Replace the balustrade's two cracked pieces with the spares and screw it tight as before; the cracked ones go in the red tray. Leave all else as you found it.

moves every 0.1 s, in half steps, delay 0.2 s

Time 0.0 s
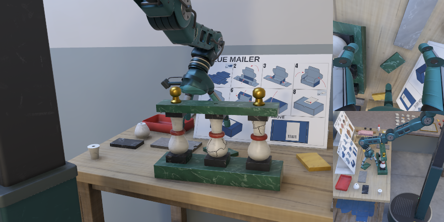C515 R517582517500600499566500575148t500416653i573542653m427542653e500501476

hold
R505496504501494498500t500506500i495497500m505497500
R512492510504482498500t500512500i490494500m510494500
R523484519509464495500t500511500i490494500m510494500
R537476528512446492500t500509500i491495500m509495500
R546470533512434489500t500506500i491495500m509495500
R550464534511430486500t500505500i491495500m509495500
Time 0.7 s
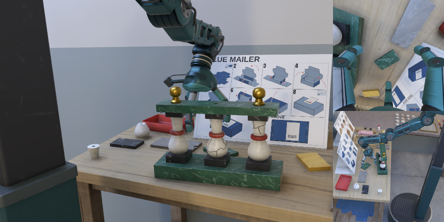C515 R521580520503600505550495587128t500427653i563536653m438536653e500499477

R556460526507428485500t500505500i491495500m509495500
R564452519501426486500t500507500i491495500m509495500
R574440511496426489500t500508500i491495500m509495500
R575430500490428490500t500508500i490494500m510494500
R574418483488432493500t500508500i490494500m510494500
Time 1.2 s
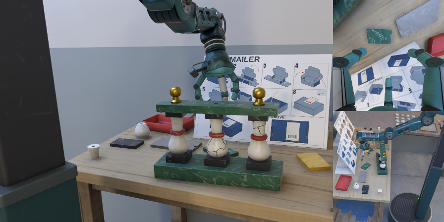C515 R537568528507599514484487598101t500437653i550529653m450529653e500497479

R566408467486436499500t500508500i490494500m510494500
R555406455483442502500t500508500i490494500m510494500
R546414450485452503500t500508500i489494500m511494500
R533432457489466504500t500511500i491495500m509495500
R520456473492478504500t500512500
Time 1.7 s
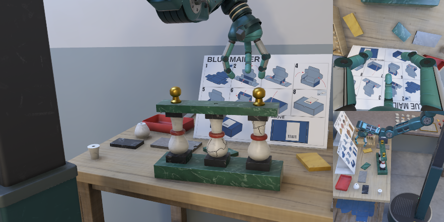C515 R554545520503600505431498572071t500450653i535520653m465520653e505497476

R510478488496488502500t500513500
R503492497t500506498i492495497m508495497
Rt500520493i474485487m526485487
Rt500502499i498499499m502499499
Rt500500502i508504503m492504503
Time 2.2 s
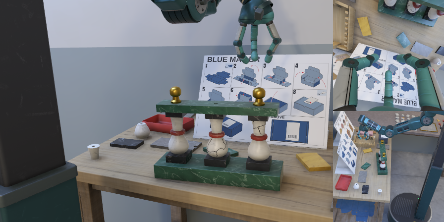C515 R558536515500600500421500562043t500466652i524514651m476514651e509497474

B496500501
B486500505
B473500510
B460499515
B450499518
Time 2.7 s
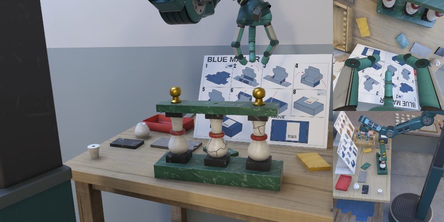C515 R556537514500600500421500561045t500468653i527515652m473515652e506497472

B442499519
B439499520
R500500500 B439499522
B442499521
B448499518
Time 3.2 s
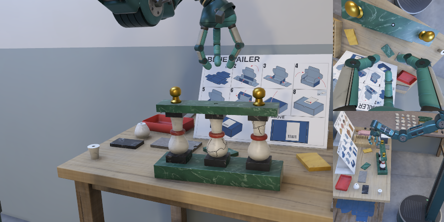C515 R527536497500600500417500555046t500468653i527516652m473516652e484497454

R503500500 B457499515
B469500511
R504504504 B483500505
hold
hold
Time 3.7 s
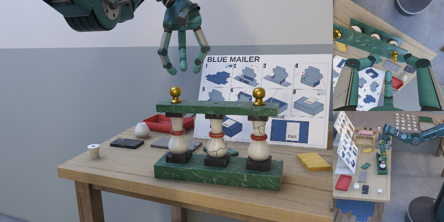C515 R506535482501600501414500551046t500468653i527516652m473516652e464497436

hold
hold
hold
hold
hold
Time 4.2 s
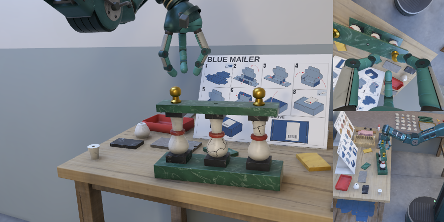C515 R507537484500600500414500550046t500468653i527516652m473516652e463497435

hold
hold
hold
R493506501500506500500
R486514505500514500500
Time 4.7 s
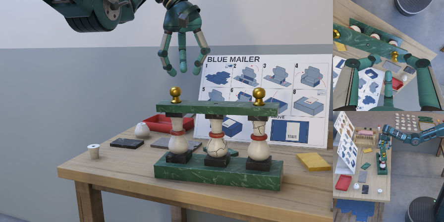C515 R507537483500600500414500550046t500468653i527516652m473516652e463497435

R477526513500526500500
R472540520500536500500t500503500i498499500m502499500
R479546516499540501500t500509497i490494496m510494496
R488544508499540501500t500503500i498499500m502499500
R496534501500532500500t500504500i497498500m503498500
